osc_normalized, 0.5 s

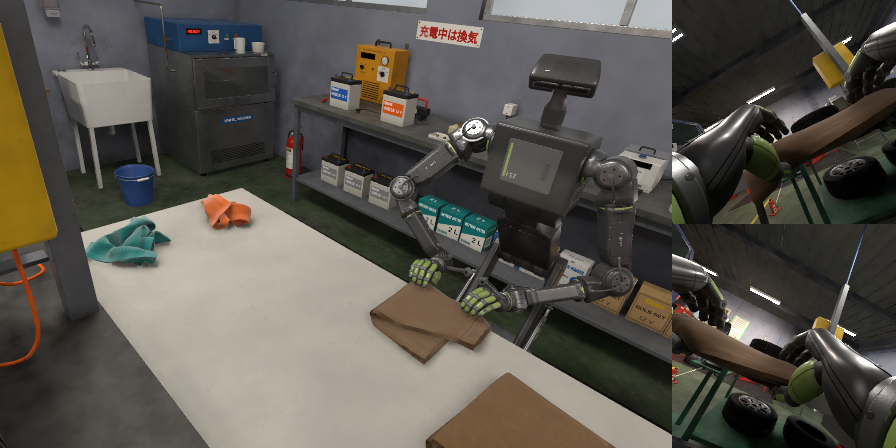R 491 -68 804, 89 25 -37, 38 0 92, 44, tips 15 17 124, 21 76 126, 4 75 125, -13 76 122, -28 79 109. L 496 71 805, 90 -23 -36, -37 0 -93, 44, tips 15 -17 124, 21 -76 125, 4 -75 125, -12 -76 122, -28 -79 110. Base. Camera 1442 400 1549, -66 -58 -47, -69 72 8

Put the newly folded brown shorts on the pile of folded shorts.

[-0.007, 0.002, 0.004, 0.000, 0.000, 0.000, 1.00, 0.009, 0.166, -0.036, 0.001, -0.099, -0.020, 0.000, -0.064, -0.011, 0.000, -0.060, -0.001, -0.001, -0.070, 0.000, -0.001, -0.001, 0.005, 0.000, 0.000, 0.000, 0.24, 0.003, -0.022, -0.002, 0.000, 0.006, 0.000, 0.000, 0.005, 0.000, 0.000, 0.032, 0.000, -0.001, 0.045, 0.000, 0.000, 0.000, 0.000]
